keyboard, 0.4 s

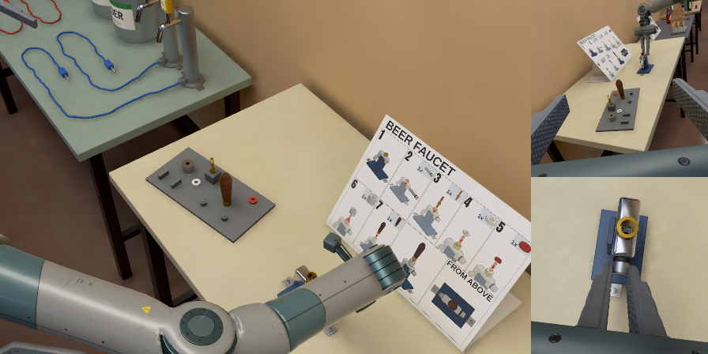R 126 1122 709, -24 91 35, 81 -1 59, 17. L -576 880 1246, 87 16 -46, -48 9 -87, 128. Base. Camera 1209, 0 73 68, 100 0 0

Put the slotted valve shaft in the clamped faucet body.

R> z15
